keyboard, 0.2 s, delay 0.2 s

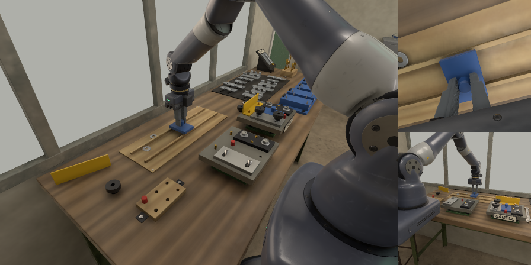R -62 393 686, 0 100 -1, 60 1 80, 19. Base. Camera 438, 1 54 84, 100 -2 0

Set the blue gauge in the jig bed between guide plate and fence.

> d31 r19 s26 x19
